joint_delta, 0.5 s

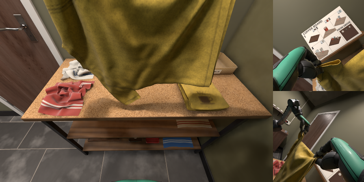R joints 69 45 -4 108 112 -73 -13, 440 -149 1284, 25 70 -67, 23 63 75, 0, tips 14 41 124, 21 50 126, 5 51 126, -12 47 121, -27 49 109. L joints 114 45 -42 113 70 -106 54, 451 146 1307, 39 -13 -91, -92 5 -39, 0, tips 16 -38 125, 21 -51 126, 8 -49 127, -12 -47 122, -28 -48 109. Torso joints 209. Base. Head 0 38. Camera 158 0 1256, 68 0 -74, 0 -100 0

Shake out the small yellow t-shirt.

R470518520517493505498500t506534482i497479490m500489494r500500500l500501500 L586493434480509493489500t503463481i498521491m497512493r500500500l500500500 B500500500
